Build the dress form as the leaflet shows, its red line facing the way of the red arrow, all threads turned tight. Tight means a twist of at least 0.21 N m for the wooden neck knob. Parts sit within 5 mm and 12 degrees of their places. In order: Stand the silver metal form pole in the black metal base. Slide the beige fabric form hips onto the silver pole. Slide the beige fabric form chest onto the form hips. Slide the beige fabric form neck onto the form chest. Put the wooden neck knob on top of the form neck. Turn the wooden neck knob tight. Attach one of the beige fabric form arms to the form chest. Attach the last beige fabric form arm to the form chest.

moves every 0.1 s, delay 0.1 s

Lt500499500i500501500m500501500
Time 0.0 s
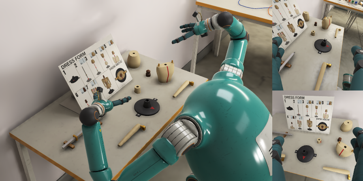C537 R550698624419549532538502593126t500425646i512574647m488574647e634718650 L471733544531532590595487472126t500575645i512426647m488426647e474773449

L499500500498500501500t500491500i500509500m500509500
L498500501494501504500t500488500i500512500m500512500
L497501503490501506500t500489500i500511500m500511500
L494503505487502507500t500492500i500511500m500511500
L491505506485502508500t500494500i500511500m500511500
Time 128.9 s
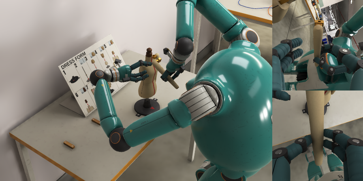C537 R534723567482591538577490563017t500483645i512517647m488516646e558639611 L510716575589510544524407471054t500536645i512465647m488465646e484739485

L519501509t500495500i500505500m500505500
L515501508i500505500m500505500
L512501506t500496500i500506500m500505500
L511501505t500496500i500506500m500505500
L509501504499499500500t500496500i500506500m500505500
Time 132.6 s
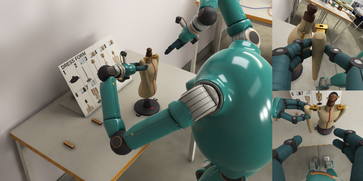C537 R537687574449579534560504580059t500461645i512538647m488538647e583626623 L503719584563531571577467446018t500519644i512485646m488483646e484739481

R506475513507494508500 L490508511511496514500
R505479510507494507500 L494508512510496513500
R504485508506495506500 L498509512509496511500
R502491505505497504500 L501511513506497507500
R501495502504498503500 L504511512
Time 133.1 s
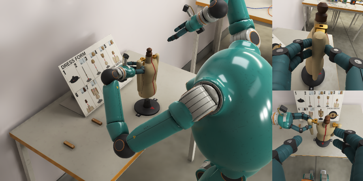C537 R539675580435567537551502586059t500461645i512538647m488538647e595624629 L499724590551530581585496448018t500519644i512485646m488483646e487743481

L504506508501500501500
R500500500501499501500 L502502503
hold
hold
L500504498500499499500
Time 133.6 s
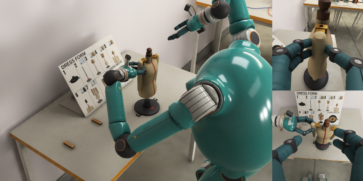C537 R539674580433564538549500587059t500461645i512538647m488538647e596624629 L501726593550530581586498448018t500519644i512485646m488483646e489745483

L500507496500498499500
L500509497
L500510499
L499510500
L499509500
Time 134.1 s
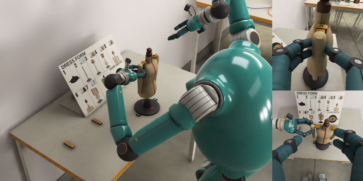C537 R539675580433564538549500587059t500461645i512538647m488538647e596624629 L501730592549529582586498450018t500519644i512485646m488483646e491747480

L500505500
L501502500
hold
hold
L499500498t500484493i500514495m500513495
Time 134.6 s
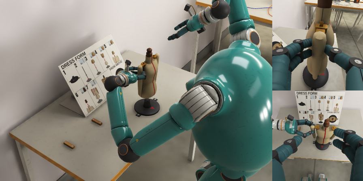C537 R539675580433564538549500587059t500461645i512538647m488538647e596624629 L501732592549529582586498450018t500519644i512485646m488483646e492748480

L497499497t500494499i500505499m500504499
L497499496t500501500i500499500m500499500
L497498496t500502500i500498500m500498500
L496497493t500503500i500497500m500497500
L493495489t500503500i500496500m500496500
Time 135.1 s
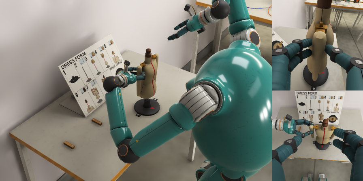C537 R539675580433564538549500587059t500461645i512538647m488538647e596624629 L499732590549529582586498450023t500522645i512482647m488481646e491748479

L489493481t500511500i500487500m500489500
L484493474t500508500
L480495469m500492500
L479500468t500502500
L482505473
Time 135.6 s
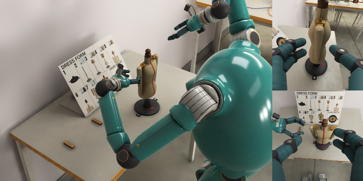C537 R539675580433564538549500587059t500461645i512538647m488538647e596624629 L492728577548529582587498450044t500531645i512470647m488470646e491746470

L487507481
L493505489
hold
hold
hold
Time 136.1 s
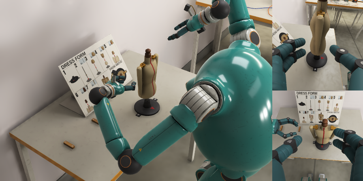C537 R539675580433564538549500587059t500461645i512538647m488538647e596624629 L487731570549529582586498450046t500532645i512469647m488469646e492746463

hold
hold
hold
hold
hold
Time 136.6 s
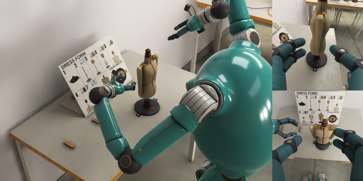C537 R539675580433564538549500587059t500461645i512538647m488538647e596624629 L487731570549529582586498450046t500532645i512469647m488469646e492746463

hold
hold
hold
hold
hold
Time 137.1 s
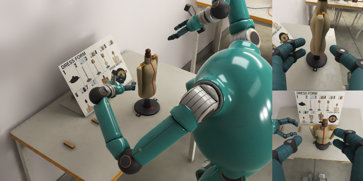C537 R539675580433564538549500587059t500461645i512538647m488538647e596624629 L487731570549529582586498450046t500532645i512469647m488469646e492746463

done
